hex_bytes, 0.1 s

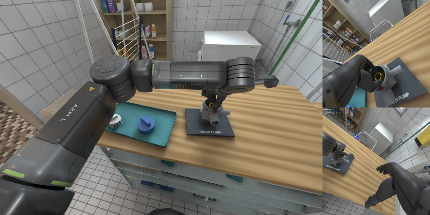R 378 117 165, 0 100 0, 29 0 96, 96, tips 15 -12 123, 21 106 124, 4 106 125, -13 107 122, -28 104 102. L 201 347 371, 0 100 4, -8 4 -100, 14, tips 15 -25 124, 15 -62 126, 7 -45 62, -10 -43 56, -22 -41 51. Base. Head 17 36. Camera 468, -3 69 72, 100 4 0

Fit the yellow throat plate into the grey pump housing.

8008048028008008000008008008008008008008008008008008008008008008008007FD7F4800800800FFF7F387481A7F379B826800800800800800800800800800800800800800800
